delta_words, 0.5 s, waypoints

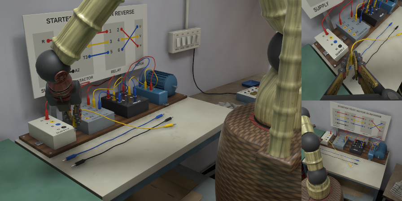R -249 422 959, -2 78 63, 100 -3 7, 11. Base. Camera 561, 0 35 93, 100 1 0

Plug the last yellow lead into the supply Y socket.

R left 42 up 10 away 56 tipaway 28 ccw 22 tipleft 9 close 11 B500500500
